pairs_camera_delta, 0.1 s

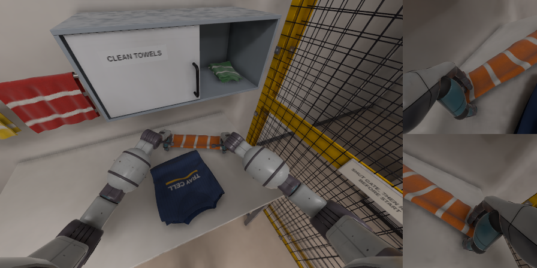R 146 88 945, 0 62 79, 5 -79 62, 44, tips 21 26 153, 30 90 155, 6 91 155. L -220 73 960, 0 62 79, -5 79 -62, 44, tips 21 -26 153, 30 -91 154, 6 -91 155. Base. Head 0 46. Camera 764, 0 -70 -72

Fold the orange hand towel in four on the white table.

R: position x=+0 y=+2 z=+4 rotation rx=+0.3 ry=+0.1 rz=-0.1 grip=-10 thumb thumb_x=+0 thumb_y=+5 thumb_z=+0 index index_x=+0 index_y=-5 index_z=+0 middle middle_x=+0 middle_y=-4 middle_z=+0 | L: position x=+0 y=+2 z=+4 rotation rx=+0.4 ry=+0.0 rz=+0.0 grip=-10 thumb thumb_x=+1 thumb_y=-5 thumb_z=+0 index index_x=+0 index_y=+5 index_z=+0 middle middle_x=+0 middle_y=+4 middle_z=+0 | base forward=+0 left=+0 turn_left=+0.0
